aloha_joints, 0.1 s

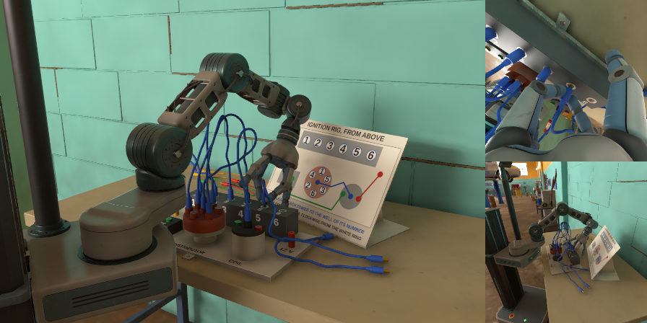R joints -40 18 47 79 57 89 36, 480 156 98, -53 -23 -81, 35 -94 4, 9, tips 0 -14 157, 98 0 155, 0 14 157, -97 0 156. Torso joints 576. Base. Camera -78 -905 529, 41 87 -27, 90 -43 -2
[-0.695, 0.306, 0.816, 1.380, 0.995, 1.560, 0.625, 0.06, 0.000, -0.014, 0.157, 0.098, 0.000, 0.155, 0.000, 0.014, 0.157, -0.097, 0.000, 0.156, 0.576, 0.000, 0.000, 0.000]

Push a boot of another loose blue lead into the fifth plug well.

[-0.712, 0.329, 0.827, 1.368, 0.991, 1.555, 0.623, 0.00, 0.000, 0.004, 0.146, 0.098, 0.000, 0.156, 0.000, -0.019, 0.133, -0.097, 0.000, 0.156, 0.576, 0.000, 0.000, 0.000]
